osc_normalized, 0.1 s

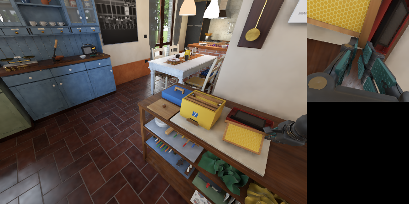R 675 -374 100, 59 -13 -80, 78 -18 60, 13. Base. Camera 133 31 542, 78 29 -55, 35 -94 0

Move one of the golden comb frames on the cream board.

[0.041, -0.011, 0.040, -0.024, -0.166, 0.081, 1.00, 0.000, 0.000, 0.000]
